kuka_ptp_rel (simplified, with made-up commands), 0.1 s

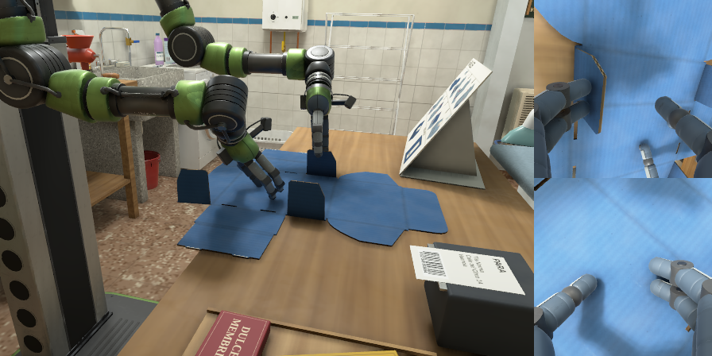R joints -9 4 86 45 -92 40, 525 -33 882, 43 34 -84, 73 -68 9, 49, tips 0 -34 145, 12 32 147, -12 33 146. L joints 1 21 70 62 -84 88, 622 78 934, 13 -37 -92, 4 -92 38, 61, tips 0 39 145, 12 -37 147, -12 -39 147. Torso joints 740. Base. Camera 715 -779 1206, -23 90 -37, 97 25 3

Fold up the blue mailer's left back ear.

R: GRIP(50.5)
L: PTP_REL {A1 -1.42, A2 -0.09, A3 -0.11, A4 -1.67, A5 1.40, A6 0.64}
L: GRIP(59.6)
